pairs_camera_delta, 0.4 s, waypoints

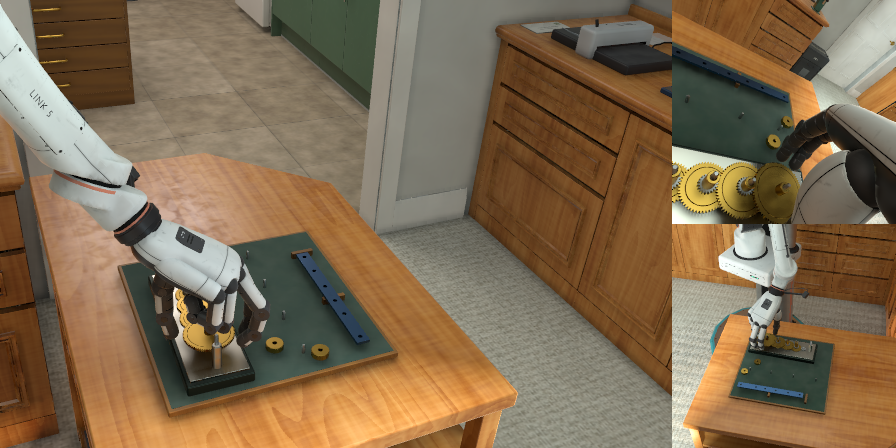R -187 153 1094, -5 86 51, 100 5 2, 85, tips 22 13 177, 34 119 178, 9 120 178, -14 58 89, -31 56 80. Base. Camera 792, 7 -85 -53

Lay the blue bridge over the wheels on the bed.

position x=+1 y=-12 z=-8 grip=+1 thumb thumb_x=+0 thumb_y=-1 thumb_z=+0 index index_x=+0 index_y=+0 index_z=+0 middle middle_x=+0 middle_y=+0 middle_z=+0 ring ring_x=+0 ring_y=-1 ring_z=+5 little little_x=+1 little_y=+0 little_z=+4 | base forward=+0 left=+0 turn_left=+0.0
